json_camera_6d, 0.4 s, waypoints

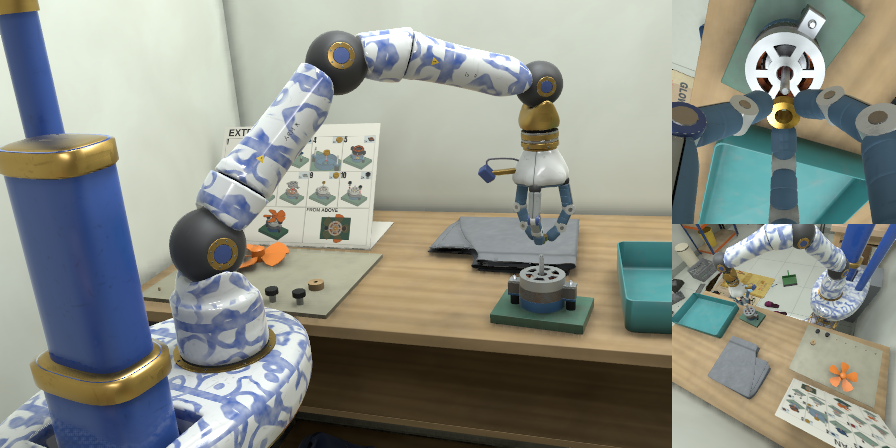R 348 16 1227, 10 95 30, 46 -31 83, 16, tips 0 -17 146, 14 8 146, -13 8 146. Base. Camera 595, -10 -94 -32
{"arm": {"position": [0.348, 0.016, 1.227], "rotation": [-0.880, -0.054, 0.472, 0.465, -0.309, 0.830], "gripper": 0.016, "thumb": [0.000, -0.017, 0.146], "index": [0.014, 0.008, 0.146], "middle": [-0.013, 0.008, 0.146]}, "base": [0.000, 0.000, 0.000]}

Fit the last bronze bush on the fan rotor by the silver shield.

{"arm": {"position": [0.350, 0.029, 1.232], "rotation": [-0.879, -0.053, 0.473, 0.465, -0.309, 0.830], "gripper": 0.001, "thumb": [0.000, -0.008, 0.142], "index": [0.002, 0.002, 0.140], "middle": [-0.002, 0.000, 0.139]}, "base": [0.000, 0.000, 0.000]}
